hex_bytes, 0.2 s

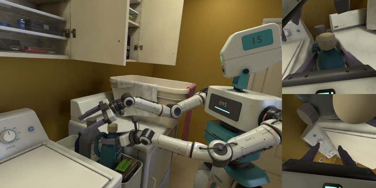R -266 349 738, -84 52 -18, 44 42 -79, 80. L -132 452 815, -74 38 55, 60 0 80, 103. Camera 510, 2 22 98, 100 -8 0

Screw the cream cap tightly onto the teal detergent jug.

82C8077C77A98407E0605800800800800800800458
